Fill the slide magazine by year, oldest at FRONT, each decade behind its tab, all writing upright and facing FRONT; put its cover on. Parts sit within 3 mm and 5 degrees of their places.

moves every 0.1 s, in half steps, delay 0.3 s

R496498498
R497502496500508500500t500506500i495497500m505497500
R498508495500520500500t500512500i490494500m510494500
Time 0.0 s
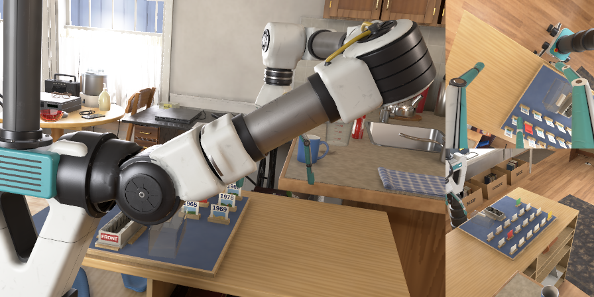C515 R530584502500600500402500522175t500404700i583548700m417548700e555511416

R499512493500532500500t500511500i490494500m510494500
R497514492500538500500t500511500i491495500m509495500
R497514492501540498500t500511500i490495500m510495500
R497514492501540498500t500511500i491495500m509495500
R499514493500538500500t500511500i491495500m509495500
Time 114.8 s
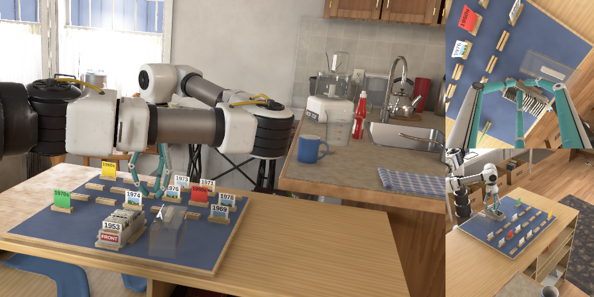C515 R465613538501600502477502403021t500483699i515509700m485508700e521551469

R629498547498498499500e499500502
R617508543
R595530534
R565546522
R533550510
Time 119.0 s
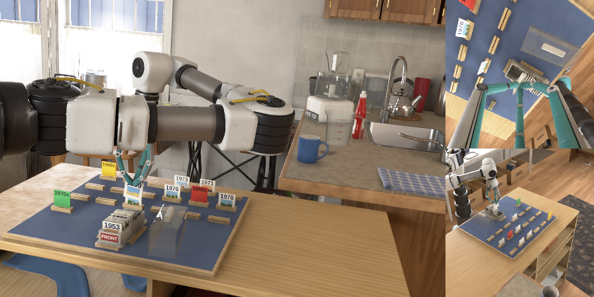C515 R449607534489599503477500403000t500492698i504503699m495503699e521549471

hold
hold
R499498497
hold
hold
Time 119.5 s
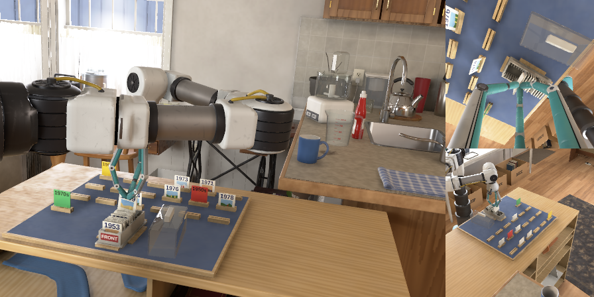C515 R447614533488599503477500403000t500492698i504503699m495503699e521548471

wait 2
R497502496500498500500
R498506495499496502500
R497510492499494502500
R499512493
R500512496
R502508496
R506504497
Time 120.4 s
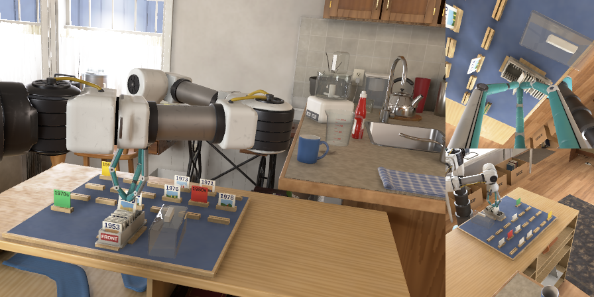C515 R447616532487599502479499402000t500492698i504503699m495503699e521548470

R505504496499500497500
R499506497498500495500
R494510499497500492500
R491510500497500489500
R489510499497500489500
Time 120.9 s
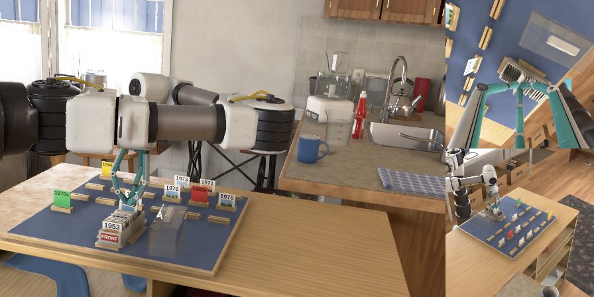C515 R448618532487599502480499402000t500492698i504503699m495503699e521548469

R489510499497500489500
R488510501498500490500
R491512500498500490500
R494510499
hold
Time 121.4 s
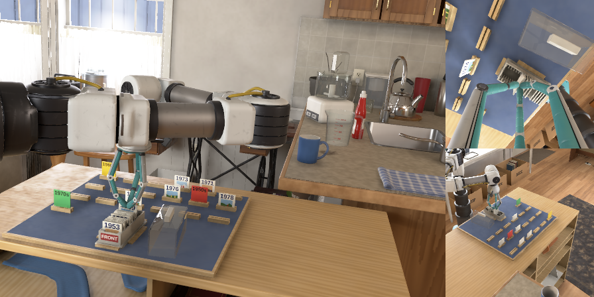C515 R447620532494600500480498402000t500492698i504503699m495503699e520547475

R496500498
Ri484490492
hold
hold
hold
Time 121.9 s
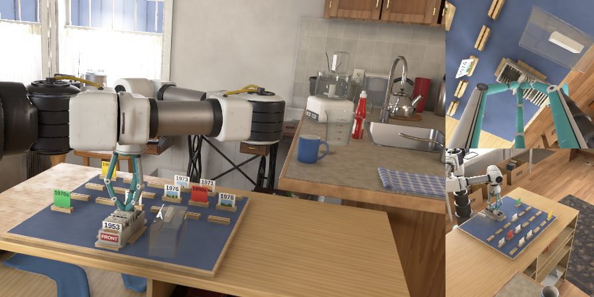C515 R446622532498600499480498402000t500492698i504503699m495503699e518547480

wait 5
Rt500511496i486491493m514492493
Rt500504499i494496498m506497498
Rt500499500i501500500m499500500
Rt500499500i501501500m499500500
Rt500499500i502501500m499501500
Rt500499500i502501500m498501500
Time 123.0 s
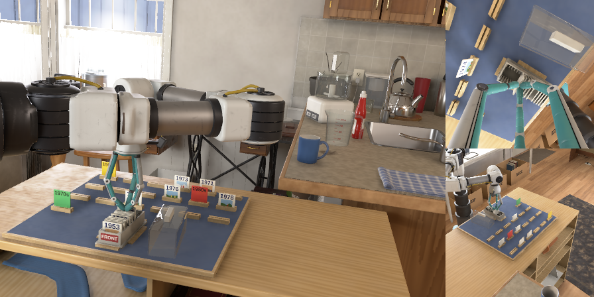C515 R446622532498600499480498402000t500491699i504503699m495503699e518547480

Rt500496500i505502500m496502500
Rt500492500i511505500m491505500
Rt500494500i512506500m491505500
Rt500499500i510505501m492504501
Ri506503501m497502500
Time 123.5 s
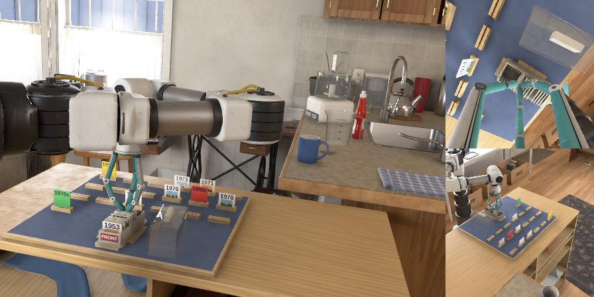C515 R446622532498600499480498402013t500485699i509506699m490506699e518547480

R499494497m500500501
R501488498i502501501
R511478513i501500501m502499500
R525472533i497498501
R546474564i496498500e495504509
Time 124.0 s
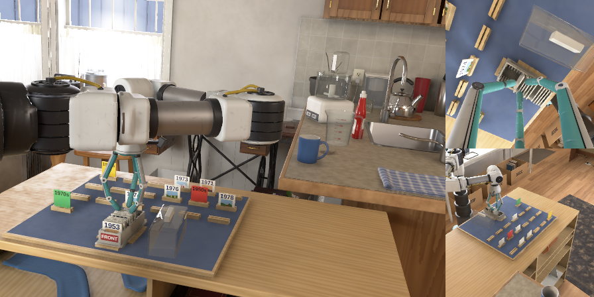C515 R446622532498600499480498402025t500484699i519511699m484510700e518547480

R562484589499500497500e493502519
R575492607e491506527
R580496614
R582496615503502499500
R582496615504502497500
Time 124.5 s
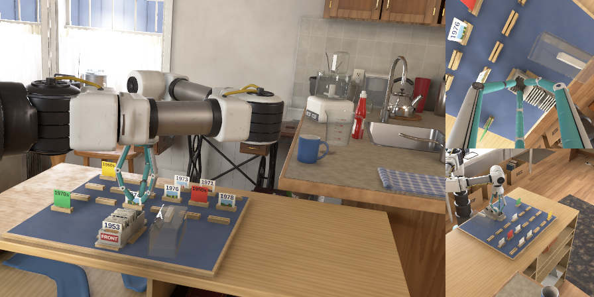C515 R455618546498600498480498402022t500484699i516509700m485509699e517547482

R582498615
R582498615
R582496615504502497500
R580496614
R580496614
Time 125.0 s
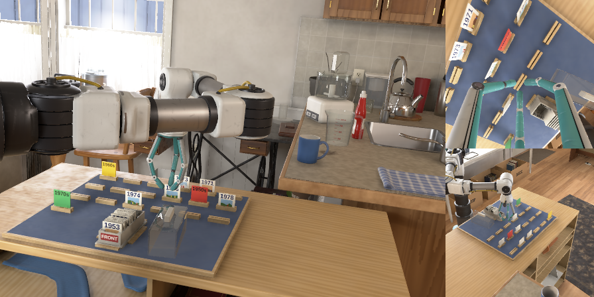C515 R471618568499600498479498402022t500484699i516509700m485509699e514547489

R579496613
R574500604
R566504590
R547514565
R529522540505500496500
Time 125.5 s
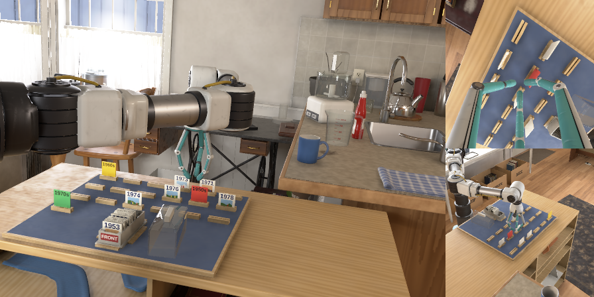C515 R489618595499600498478498402022t500484699i516509700m485509699e502547507

R513520518
R506512505
hold
hold
hold
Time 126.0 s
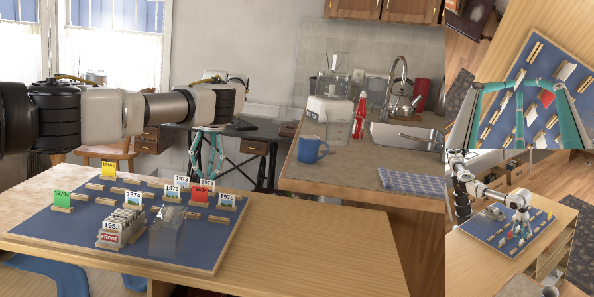C515 R496622605500600500478500402022t500484699i515509700m485509699e494548514

hold
hold
hold
R497496494
R497496492
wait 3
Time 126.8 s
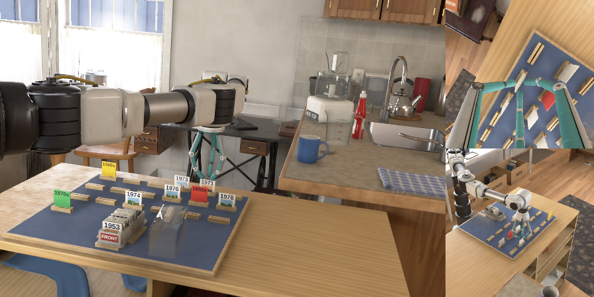C515 R496623605501600500478500402022t500484699i515509700m485509699e495548514

R498506495499502502500i498499500m501499500
R499514493t500504500i495497500m504498500
R499518493m504498500
R498514495t500504500i495497500m504498500
Rt500504500i495497500m504498500
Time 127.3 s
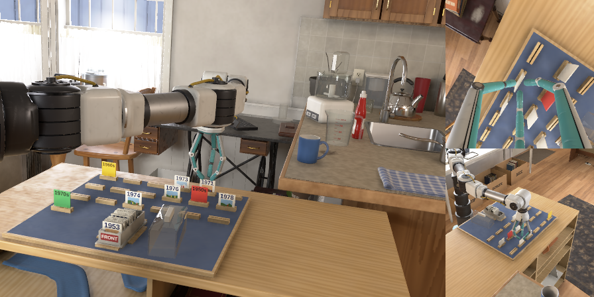C515 R496623605500600500478500403020t500484699i514508700m486508699e495548514

Rt500504500i495497500m504498500
Rt500504500i495497499m504497500
Rt500499500i499499499m504497500
Rm504497500
R497492496t500501500i499499500m501499500
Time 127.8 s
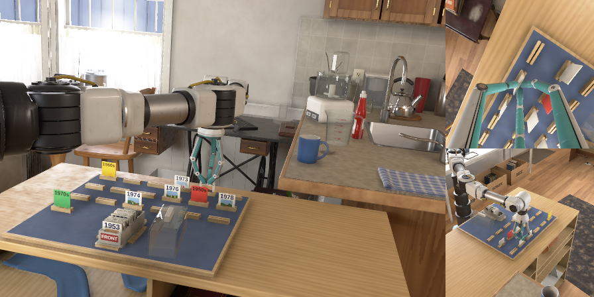C515 R496626605500600500477500403004t500491699i506504700m493505700e495548514

R497474496t500508498i492495497m506496497
R498448495t500513496i486492494m513492494
R491416486t500514494i483490491m517490491
R481396472i483490492
R458412442t500513495m516490492
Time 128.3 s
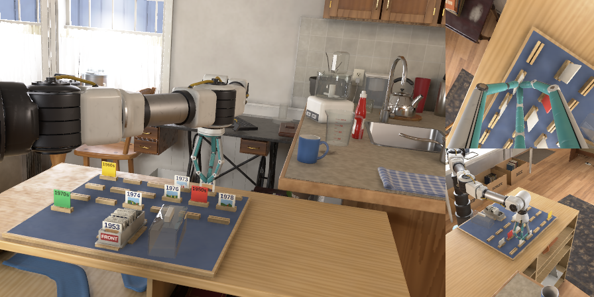C515 R496623605500600500477500403000t500491699i505503699m495503699e495548514

R439444410
R425476389500500504500
R418490381501500507500
R415496377499500511500
R415498377499500511500
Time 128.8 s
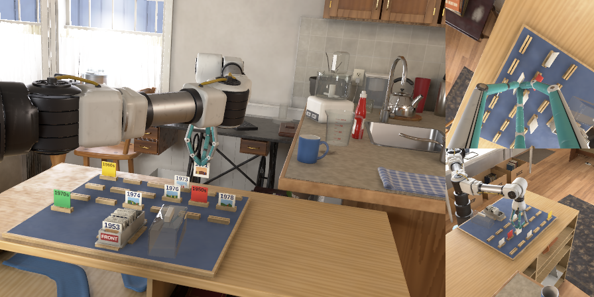C515 R488609593500600501477501403000t500492698i504503699m496503699e504545504

R414500379500500513500
R414500379500500513500
R415500377500500513500
R415498377501500512500e528532438
R414498379e523538447
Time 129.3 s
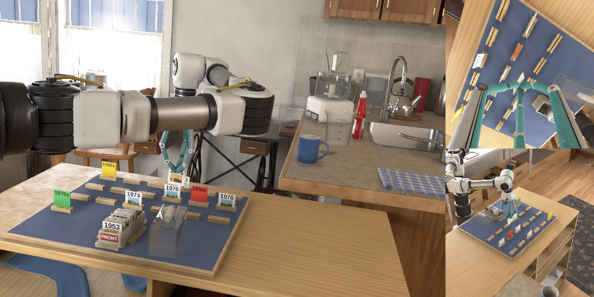C515 R470608568493600502477501403000t500492698i504503699m496503699e515545487

R414500383499500506500e517534455
R422508394e511514465
R434516410e510506472
R455526438
R476530465
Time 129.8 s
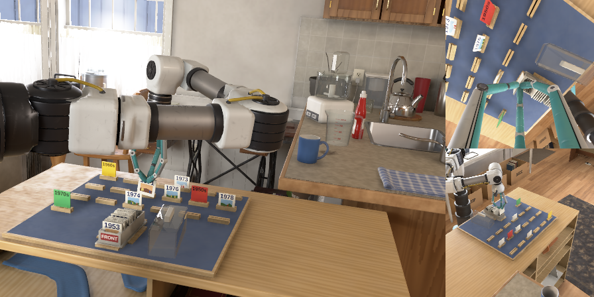C515 R453609544489599503477501403000t500492698i504503699m496503699e519550476

R490526484
R495516493
R497506496
hold
hold
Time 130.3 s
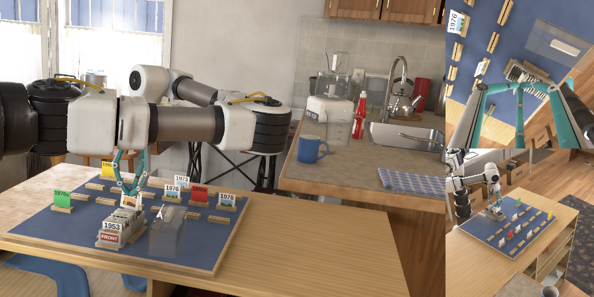C515 R448614536488599502477500403000t500492698i504503699m496503699e520550473

hold
hold
R498498499
hold
R498500499
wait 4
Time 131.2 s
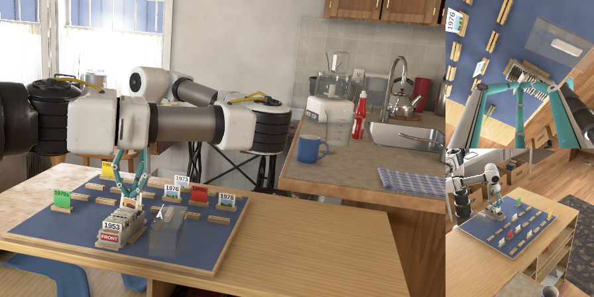C515 R448615536488599502477499403000t500492698i504503699m496503699e520550473

R499500497500498500500
R498504495
R499510493499498502500
R501512494
R503510495
R506504497
R504504497499500497500
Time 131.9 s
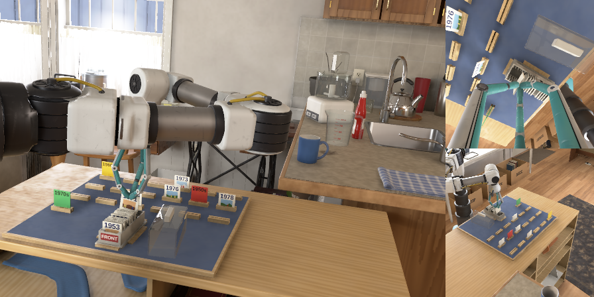C515 R448616536488599502478499402000t500492698i504503699m496503699e520550473

R501506498498500495500
R495508497497500492500
R491510500498500490500
R489510499499500488500
R491510500499500488500
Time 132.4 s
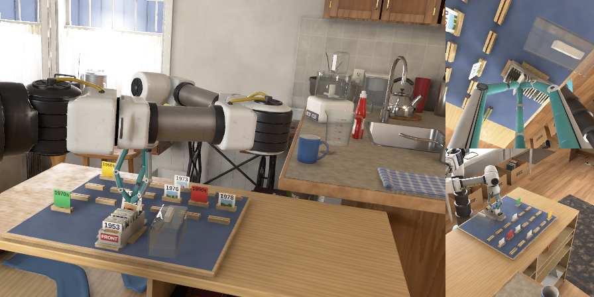C515 R449618536488599501478499402000t500492698i504503699m496503699e520549473

R491510500498500490500
R491510500498500490500
R491510500497500492500
R494506499
hold
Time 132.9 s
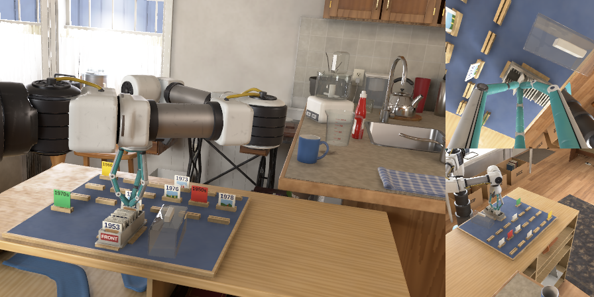C515 R447621536496600500478499402000t500492698i504503699m496503699e518548480

hold
hold
hold
Rt500509497i488493495m511493495
Rt500503499i497498499m503498499
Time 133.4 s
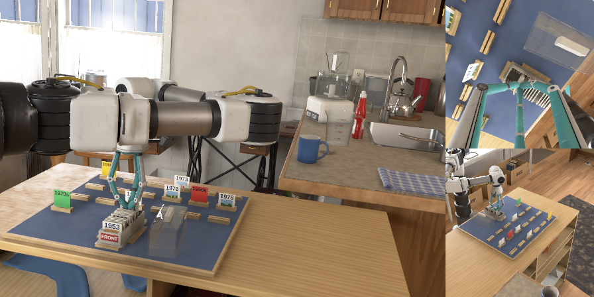C515 R447622536499600499478499402000t500492698i504503699m496503699e517548482

Rt500499500i501500500m499500500
Rt500499500i501500500m499500500
Rt500499500i501501500m499501500
Rt500498500i502501500m498501500
Rt500494500i507504500m493504500
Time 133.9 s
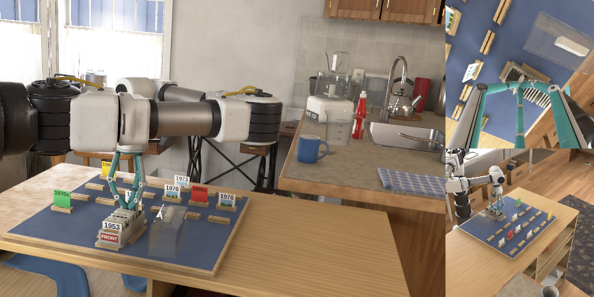C515 R447622536499600499478499402003t500490699i506504699m494504699e517548482

Rt500493500i508504500m493504500
Rt500496500m494503500
hold
hold
R499490497
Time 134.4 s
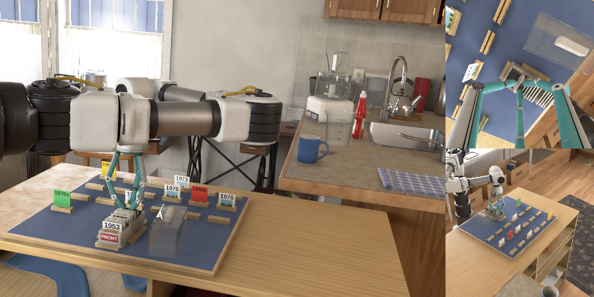C515 R447622536499600499478499402020t500483699i514509699m487508700e517548482

R500484500
R507476517
R515474540
R527480573
R538488596
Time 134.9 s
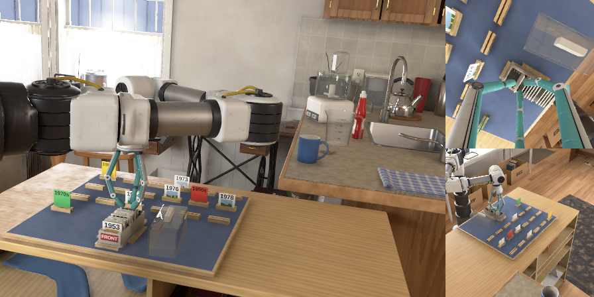C515 R447621537499600499478499402021t500483699i514509699m485509700e517548482

R546496612501500498500
R547498617
R546498619
R546498619
R546498619
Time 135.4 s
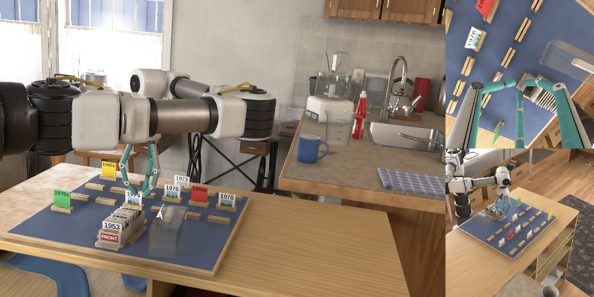C515 R455619556499600498478498402021t500483699i514509699m485509700e513547490

R547498617504500497500
R547498617
R547498617
R546496616e441496571
R546498612e434490574
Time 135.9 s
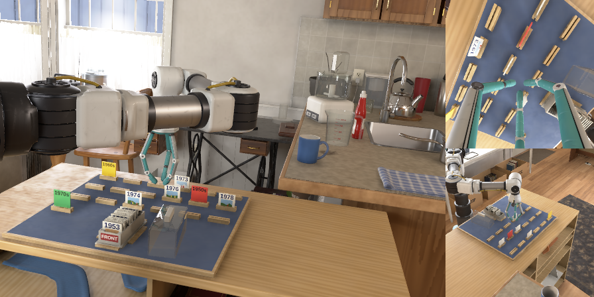C515 R463619579500600498478498402021t500483699i514509699m485509700e507547500

R540498600e429494567
R534502583e433498560
R524510558
R514516534504500497500
R508514515
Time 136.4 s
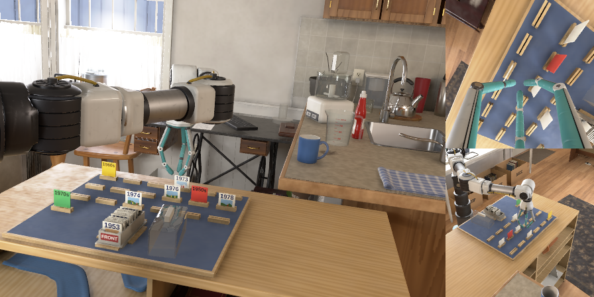C515 R473619605500600498478498402021t500483699i514509699m485509700e491546517

R501508503
hold
hold
hold
hold
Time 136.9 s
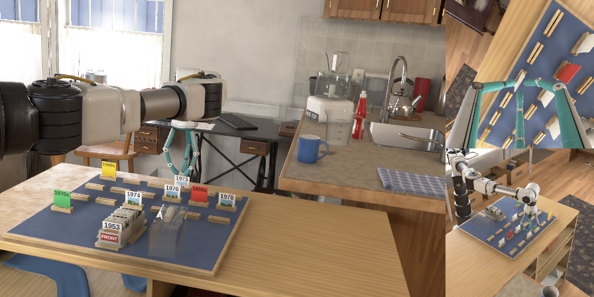C515 R475622610501600499478500402021t500483699i514509699m485509700e487546520

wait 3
R499504493502502501500t500502500i498498500m503498500
R500514491t500504500i497497500m504497500
R502518492i496498500m504497500
R498514495t500504500i496498500m504497500
Rt500504500i496498500m504498500
R497502496t500504500i496498500m505498500
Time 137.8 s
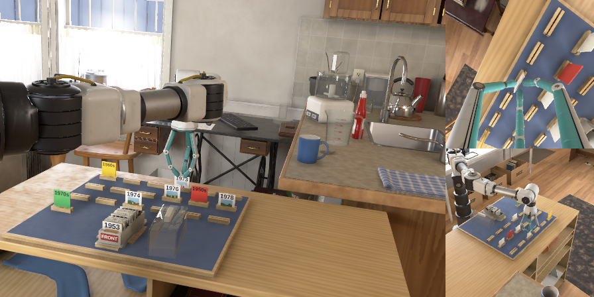C515 R475624609500600500477500403015t500486699i512507699m489507700e488547520

Rt500504500i496498500m505498500
Rt500499500i496498500m505497500
Ri496497500m500499500
R500492496t500503499i497498498m503497498
R500476496t500509497i491495495m510494495
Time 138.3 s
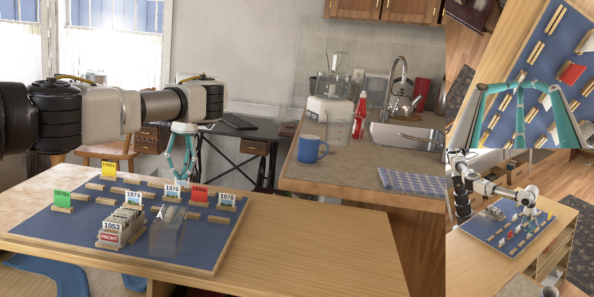C515 R475626610500600500477500403003t500491699i506504700m495504700e488547520

R498454495t500514495i485491492m517490492
R494424486t500514495i484490492m518489491
R490406472
R477418441499500502500
R467446408m517490492
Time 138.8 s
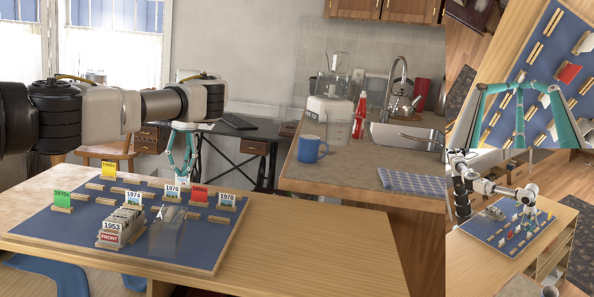C515 R475620609500600500477500403000t500492698i504503698m496503699e489546519

R456476385500500504500
R455488375501500507500
R452496371502500510500
R452498371501500512500
R452498371501500512500
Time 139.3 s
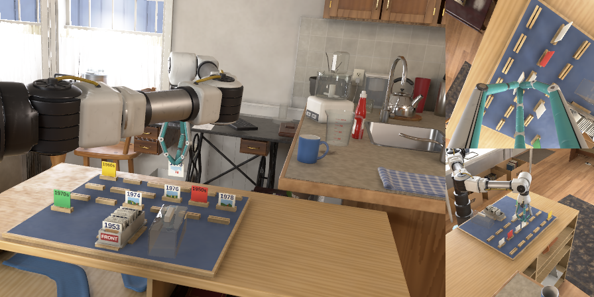C515 R470610595499600501477501403000t500492698i504503698m496503699e498545511

R452498371500500513500e549516419
R452498371499500511500
R449498372499500511500
R450498375
R451500378
